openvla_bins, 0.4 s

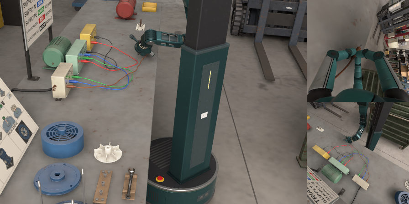R -30 -300 2120, 22 7 97, 93 -33 -18, 3, tips 0 -14 151, 2 1 145, -11 7 151. Base. Camera 815, 5 -87 -49

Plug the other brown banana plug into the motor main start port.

87 93 105 128 115 121 0 128 124 130 132 131 131 122 131 132 128 128 128
